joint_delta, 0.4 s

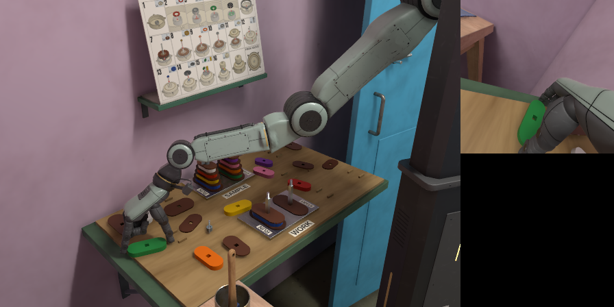R joints -80 39 42 18 -46 -20, 134 726 32, -11 -1 -99, -6 100 0, 75, tips 19 -8 148, 19 119 150, 8 52 89, -13 49 79. Torso joints 779. Base. Camera -810 751 777, 85 -24 -46, -28 -96 -2

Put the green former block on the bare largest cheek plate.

R500504483504513494481t500512502i500491502m500500499r500500499 B500500500
